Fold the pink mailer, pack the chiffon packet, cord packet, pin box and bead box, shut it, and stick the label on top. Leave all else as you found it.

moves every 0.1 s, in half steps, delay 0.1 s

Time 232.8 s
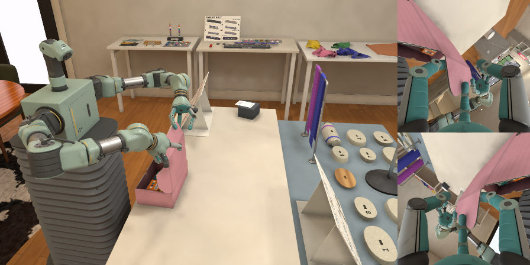C529 R468664520537562569407527526058t500464647i531521646m467516647e392619436 L477664562506562422595472486058t500536646i531479646m467484646e441643668

R484504506489490470500i501494500m504504500 L484504504497510467500i501506500m505495500
Ri501494500m504504500
Rm504504500
Li500505500
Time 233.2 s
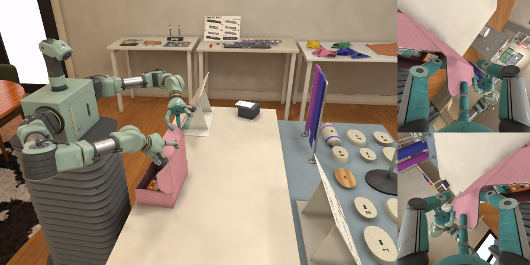C529 R466665521544559568412543519056t500464647i532518647m468517647e389619434 L475665563512559421588457481056t500536646i532481647m469483646e438644672

hold
R497498500499498499500m503504499 L497498500500502497500m503496500
R491502502494496487500 L491502502501504486500
R486508505487492474500 L484508501500508470500i500505500
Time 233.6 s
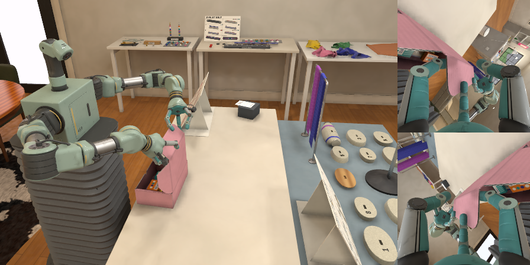C529 R466665521543559568412543518056t500464647i532518647m469517647e388619434 L475665563512559420588456481056t500536646i531482647m469483646e438644672

R481514506482490462500 L480514502502512458500m503495500
R480516508478488458500t500498500i502497500m501505500 L479516500501514453500t500503500i502503500m501494500
R483514508478488458500t500496500i504500500m499506500 L483514502502512452500t500504500i504501500m499493500
R486512505479488459500i504501500m499506500 L489512502502512455500i505500500m498493500
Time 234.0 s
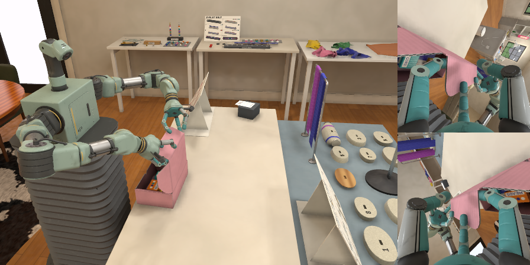C529 R464667521552556564422562509058t500463647i532516647m468519646e387618433 L472667563521556420574438476058t500538646i532483647m469481647e436646674

R489502488476492471500i504501500m498505500 L498502515510506464500i504499500
R493494469474500486500t500498500i504502500m497505500e485478498 L507494531519500477500t500502500i504498500m498495500
R496490460466508496500t500495500i509505500m493507500 L512490537529492482500t500505500i508496499m495493499
R496494466460512498500i509505500m494507500 L511492533535488482500i508497499m495493500
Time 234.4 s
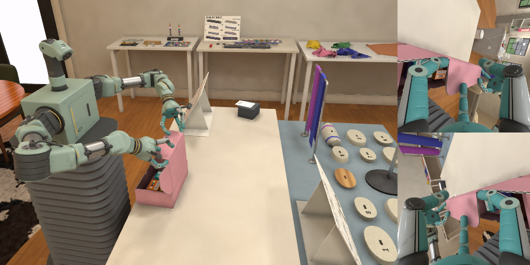C529 R462668519558556559432574497065t500459647i534519646m465521646e384619432 L472668566529556423560426469066t500541646i535481647m465479647e434646677

R497500479455514495500m495506500 L507498523538484476500i508497500m496493500
R499504487455516492500i504503500 L504504513537484475500
R502508490463516495500i498500500 L505508509531484480500i499499500m500498500
R502510490479518500500m503502501 L505512509520482492500i497500500m502499500
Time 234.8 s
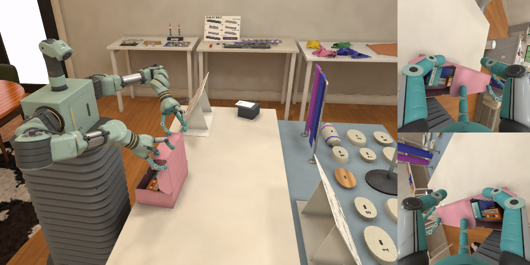C529 R462668514564566538434573484080t500455647i542523646m456526646e385612435 L474668570543566439554427459079t500544646i543477647m458474646e436639675

R502518487498520510500i497499500m504501501e518498511 L507520510505480509500m503500500
R502528485518522516500m505500501e504518496 L506528513490478522500i498500500m504500500
R501532486529522523500m506500500e498530489 L508532512483478532500m504500500
R501532489533522524500e496532487 L507530510480478537500m504500500
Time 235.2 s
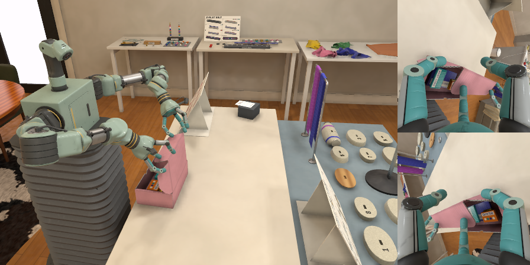C529 R463672512564570531428569492076t500455647i540522647m458524647e389610437 L476672572546570446563431464076t500545646i540477647m459475646e438638672

R499526496536520527500m505500500e498526491 L501524504481482539500
R499522501534516528500e500520494 L497520500481484542500m503500500
R497518506534514531500m504500500 L493516495481488542500m503501500
R495516510534512531500m503500500 L490514492481488542500
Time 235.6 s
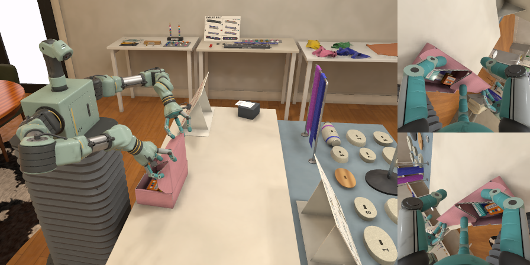C529 R463676511556573539418556513074t500455647i539522647m462524647e387615435 L476676573535574442581445479074t500545646i540478646m462476646e436643674

R495516513537508531500 L491514490480494543500m500501500
R497516514538502527500i499501500 L491514490478498541500m499501500
R499516514541496525500m501498500 L492514488474504540500i498499500m498501500
R501518516541492522500m500498500 L491516487471508537500i498498500
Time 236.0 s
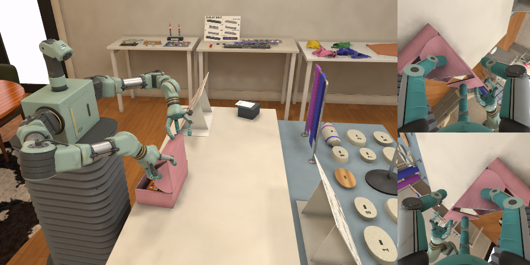C529 R462679513544573552410536526074t500455647i540521646m463525646e387619434 L474679571519573434593465487074t500545646i540479646m462477646e436647674

R501518518543490520500i498502500m500497500 L491518484469510537500
R500518521543490518500m500497500 L491518484469512534500i497497500
R501514518533492513500i497503500 L492514485476508527500
Rm500497501 Li496497501
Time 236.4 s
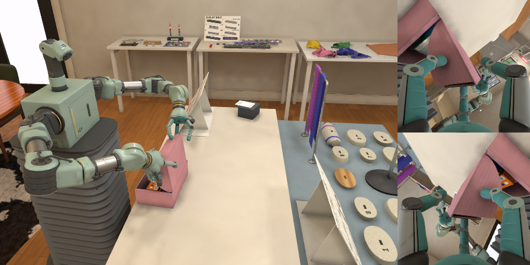C529 R461682516532563571405518527074t500455647i540521646m462524646e387630432 L473682569500563422597482486074t500545646i540479646m461477646e435654673

Ri498503501 Li497497501
R500498506503500500500i498503501
R500498506 L497498500499500499500i497498500
Lm501500501
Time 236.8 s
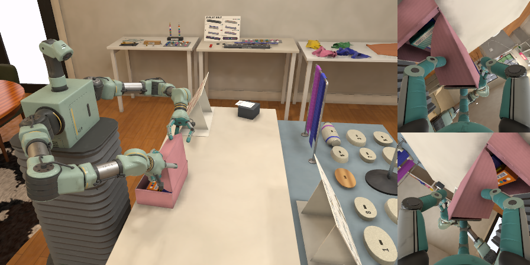C529 R461683517529559575405514526075t500455647i540523647m460522647e388635432 L472682568497559420598486486075t500545646i540476647m461477646e435657673

Rm502498500 Li496500500
Ri497501500
R492502510494498497500t500503499i496498499m504498499 L489502499504504496500t500498500i496503499m504502499
R478506517483490491500t500506499i492495499m508496499 L473506500512512486500t500494499i493506498m508504498
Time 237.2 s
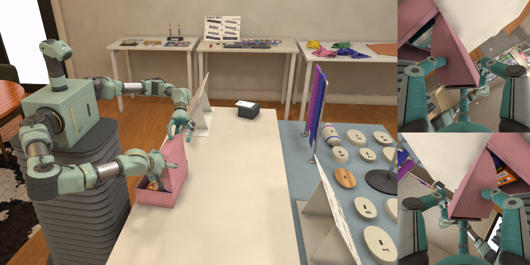C529 R461683517529559575405514526074t500455647i540523647m461522647e388635432 L472682568497559419598486486075t500545646i539476647m460478647e435657673

R465510524474482486500t500500501i498499500m501500500 L459510502519520477500
R458512528467476484500t500498501 L452512503524522470500t500502500i499500500m500498500e507466502
R458516528464476484500t500501500i497500499m503501500 L452516503525524471500t500500501i498500501m502499501
R462516527462478488500t500507499i492497499m508497499 L456516502527522473500t500496500i494502500m506502500
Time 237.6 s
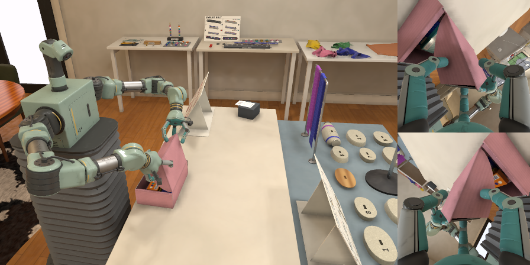C529 R456685519526568569404524514072t500457647i539521647m461521646e389631433 L466685568497568427593476474068t500541646i537480646m463480646e435654673

R465516524461480493500i491496499m510496499 L460518498531520477500t500494499i492503499m508504499
R468516521459484497500e545438540 L465516497536516480500t500494499i492504499m508504499
R469518520457486501500t500497500i498501500m500501501e553432552 L466516496539514483500t500503501i499499500m499498501
R472518517456486502500m498503501e557434559 L468518497542514486500
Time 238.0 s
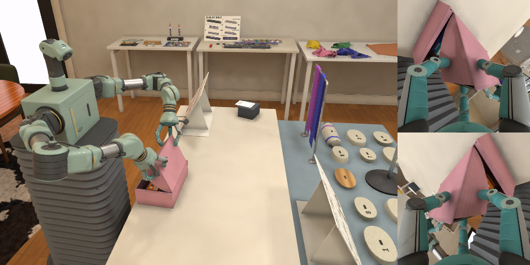C529 R450688523523581555404529497060t500463646i535518646m467518646e394622437 L460688569499581441586471458059t500537646i534481646m468483646e438648671

R472520517456488502500t500503500i495499500m503499500 L468520497540510485500t500498500i496501499m503501500
R471522516458492498500t500508499i491497499m508495499 L467522500538506482500t500493498i491504498m508506498
R468528513462500491500i491496498 L464528503532500476500
R464534511467508481500i492495498m507494498 L463534507521492470500t500494499
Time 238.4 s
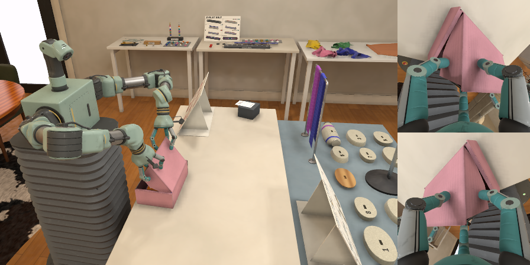C529 R446692524520592534405526484060t500463646i535520647m468519646e402611446 L455692569504592461581474447059t500537646i534481646m469482646e444641663

R463540510470514473500 L463538507516486464500m503504499
R464542511470516470500i495497499 L466542507513484461500i496503499
R468544513476512473500 L470544503512486465500
R474544513482506481500m503494499 L473544500508494476500
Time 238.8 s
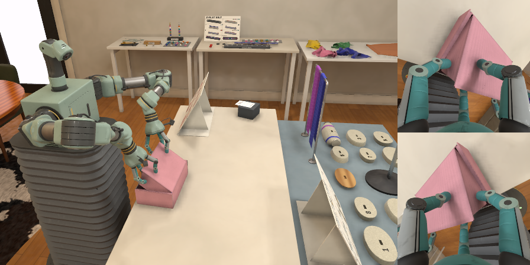C529 R440699525535592515408538485055t500464646i532517646m470518646e409609455 L450699570526592471577462449055t500536646i531483646m471483646e447640657

R480540510492500488500m502494499 L479538500503500486500
Rt500505499m501494499 L486524499m501505499
Rt500504499
Rt500503500
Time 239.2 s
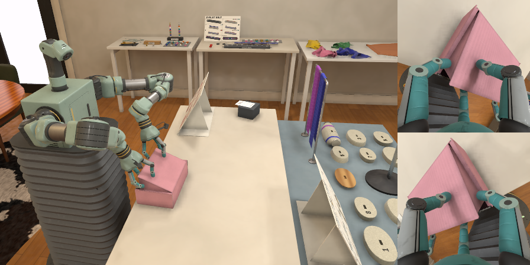C529 R438705526542590510411544484055t500465646i532517646m471517646e417614461 L447705570535590474574456449054t500535646i532483646m471484646e449643652

hold
Ri496498499
R497502503498500510500t500502500i498499500m501497500 L496502498505500509500t500498500i498501500m501502500
R494504503495498524500t500501500i499500500m501500500 L493504501515500519500t500499500i499500500m500501500
R491506502493498539500t500499500i501501500m499501500 L490504501523502531500t500501500i501499500m499499500
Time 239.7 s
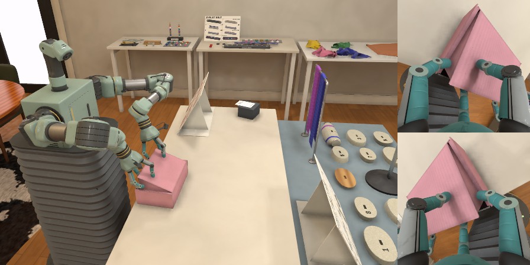C529 R437705526541591509411542484055t500464646i533517646m470517646e417614462 L447705571533591475575458449055t500536646i532483646m471483646e449643651

R491504502491498546500t500498500 L491504502527502538500t500501500
R490504504492500551500t500500499 L492504500528502542500
R493506504492500548500t500499500i502501500m500498500 L493504501528500542500t500501500i502499500m499501500
R493512504492500548500t500499500i502501500m499499500 L492510500529500541500t500501500
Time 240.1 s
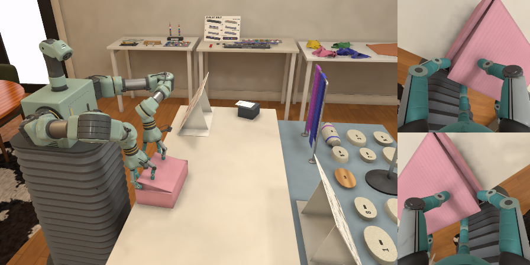C529 R435707526516599504403516482060t500462646i534518646m468519646e418610465 L445707571512599489581483444059t500538646i533482646m469482646e451640647

R494520503492498545500 L494520500527500538500m499500500
R494514500494498541500 L497514503523502531500
R493486490496500528500 L501486513516502523500
R492450480498500518500 L505450523509500513500
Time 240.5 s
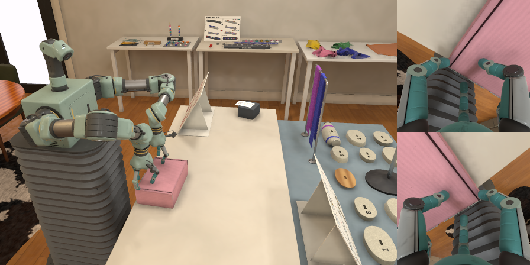C529 R434710526490600500402490481062t500460646i535519646m468519646e421611470 L444709572491599504582510443061t500539646i534482646m468482646e453640639

R491418473m499501500 L506418527m498499500
R491418476t500499500i500501500m498501500 L502418523501500501500t500501500i501499500m497498500
R492444485m498501500 L499442514
Rm498501500 Li501498501
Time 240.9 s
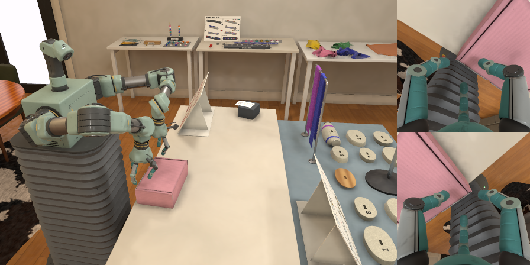C529 R433698522485599499403485481063t500460646i535519646m466520646e417605467 L444698576487599507581515443063t500540646i535481646m466481646e452632641

Ri501501500 Lt500501501
Lm499499501
Rt500499501
hold
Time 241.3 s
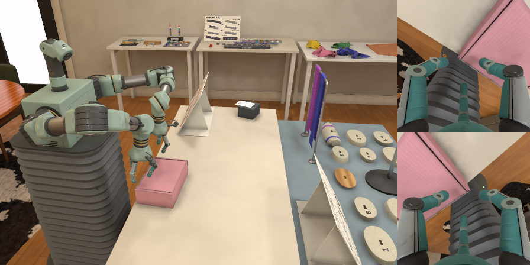C529 R433697522485599499403485481065t500460646i536520646m465520646e416604466 L445696576486599507581515443066t500541647i536480647m465480646e452630642

L496494501t500496500i497502500m503502500
L497466500t500488500i490506500m510506500
L499432501t500488500i489506500m511506500
L500402500t500496499i495503499m505503499
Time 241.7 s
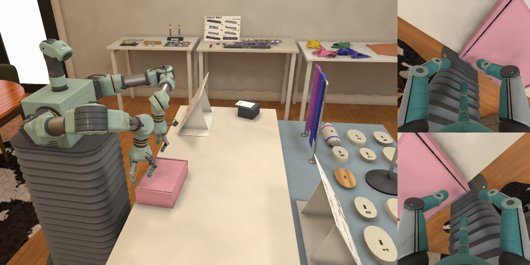C529 R433697522485599499403485481066t500459647i536520646m465520646e416604466 L445694576486599507581515443052t500533647i530483647m470483647e452630642

L497390500t500497500i498501500m502501500
L497390500t500497499i497502499m503502499
L497394500t500493499i492505498m508505498
L497424500t500499500i499501500m501501500
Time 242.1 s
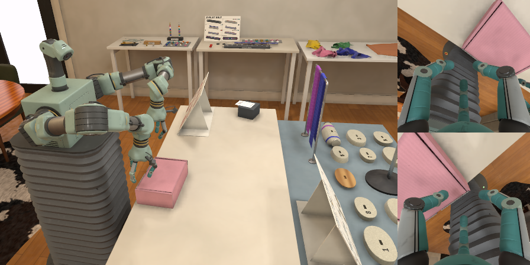C529 R433697522485599499403485481066t500459647i536520646m465520646e416604467 L445676576487599507581515443041t500528646i525486646m475486646e450618642

L497458500i501499501
hold
L499496501
Lt500501500
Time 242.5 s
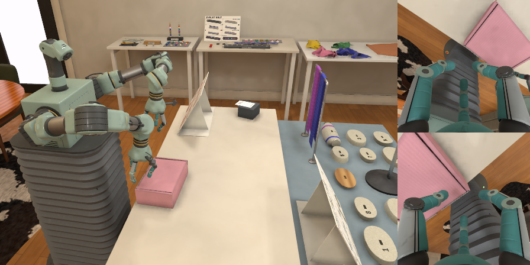C529 R433697522485599499403485481066t500459647i536520646m465520646e416604467 L445669576486599507581515443039t500527646i524486647m476486646e448612642

hold
L497498500
hold
L500500500
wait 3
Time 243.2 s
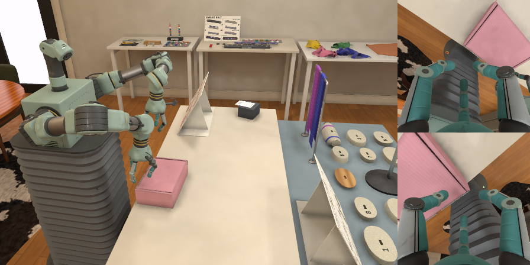C529 R433697522485599499403485481066t500459647i536520646m465520646e416604467 L445669576486599507581515443040t500528646i524486647m476486646e448612642

L497498500
hold
B500501500
B499505499
B499510497
B498517496
B497523495
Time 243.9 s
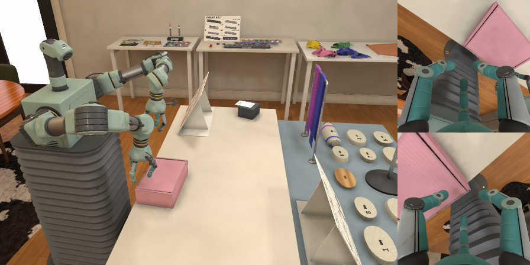C529 R433697522485599500403485481066t500459647i536520646m465520646e416604468 L445669577486599507581515443040t500528646i524486647m476486646e449612644

B495529493
B495535491
B495540490
B494545489
